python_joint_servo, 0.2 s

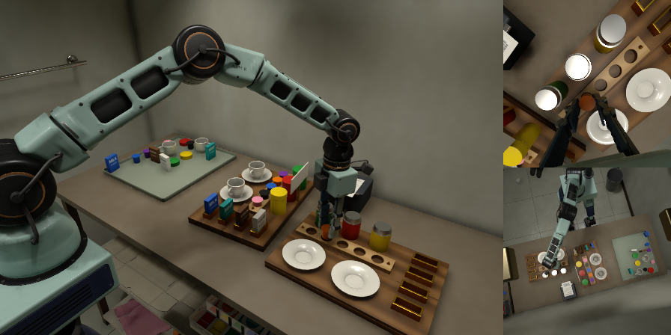R joints 15 62 -26 68 27 56 -13, 577 -307 855, 0 0 -100, -52 -86 0, 34. Torso joints 385. Base. Camera -110 -559 1424, 71 52 -49, 58 -81 -1
arm.servo_j([0.269, 1.077, -0.449, 1.183, 0.475, 0.983, -0.231])
arm.gripper.move(0.034)
torso.move(0.385)
base.move(0.000, 0.000, 0.000)

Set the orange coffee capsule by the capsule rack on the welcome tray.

arm.servo_j([0.272, 1.094, -0.443, 1.180, 0.479, 0.966, -0.232])
arm.gripper.move(0.032)
